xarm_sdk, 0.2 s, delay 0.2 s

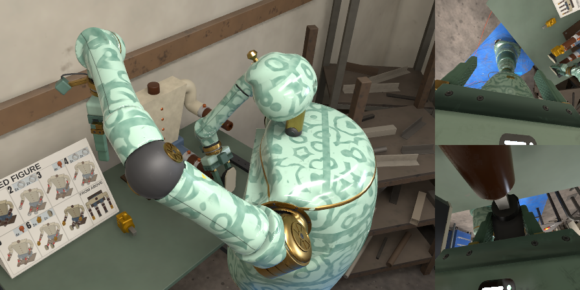R 208 -410 119, -44 30 -85, -57 -82 0, 49. L 403 83 656, 0 0 -100, 0 -100 0, 110. Base. Camera 67 846 1268, 11 -78 -61, -99 -16 2
right.set_servo_cartesian([208.1, -410.0, 118.9, -179.7, 32.1, -34.3])
right.set_gripper_position(378)
left.set_servo_cartesian([403.0, 83.1, 655.9, -180.0, 0.1, 0.0])
left.set_gripper_position(850)
base.move(0.0, 0.0, 0.0)

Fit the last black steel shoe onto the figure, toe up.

right.set_servo_cartesian([216.1, -414.3, 121.9, -180.3, 32.0, -34.1])
right.set_gripper_position(311)
left.set_servo_cartesian([402.9, 83.4, 655.9, -180.0, 0.0, 0.0])
